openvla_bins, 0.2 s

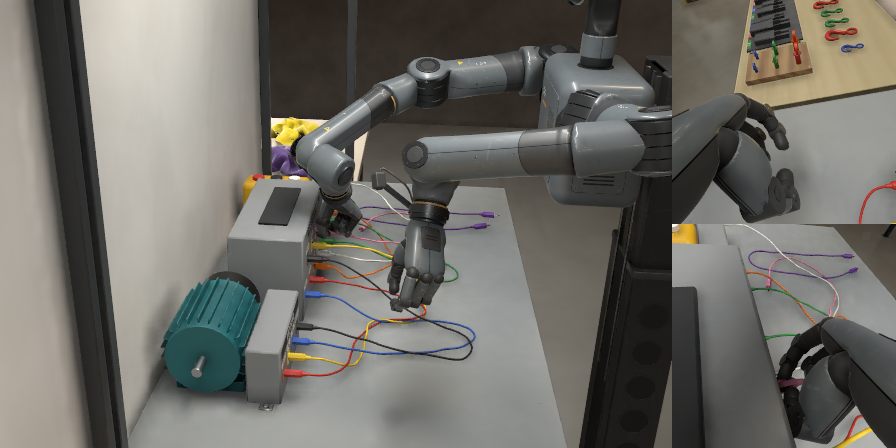R -21 27 1796, -39 81 45, 67 -8 73, 0, tips 11 37 105, 25 54 109, 6 45 63, -14 43 56. L 95 124 1327, -37 81 46, -19 -55 82, 10, tips 17 -28 108, 26 -65 109, 6 -44 75, -13 -41 67. Base. Camera 847, 1 -92 -40

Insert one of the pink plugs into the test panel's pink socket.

124 128 128 128 131 131 0 128 128 128 128 128 128 128 128 128 128 128 128 128 128 128 128 128 128 27 128 128 128 128 128 128 128 128 128 128 128 128 128 128 128
